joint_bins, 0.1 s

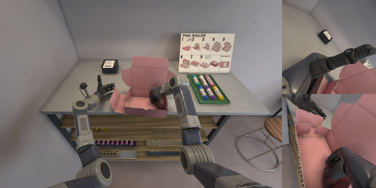R joints -5 48 0 62 21 -79 -27, 643 -79 879, -4 5 -100, 82 57 0, 11, tips 15 34 124, 21 59 125, 4 60 125, -13 60 122, -27 62 110. L joints -13 37 42 66 47 -54 23, 705 156 940, 44 -89 -10, -86 -45 24, 90, tips 122 -1 32, 21 -106 124, 4 -106 125, -12 -107 122, -34 -97 106. Torso joints 559. Base. Head 0 42. Camera 118 0 1427, 74 0 -67, 0 -100 0

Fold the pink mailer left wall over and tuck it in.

128 128 128 128 128 128 128 29 128 128 128 128 128 128 128 128 128 128 128 128 128 128 128 122 127 131 129 128 131 127 240 128 128 128 128 128 128 128 128 128 128 128 128 128 128 128 128 128 128 128 128 128
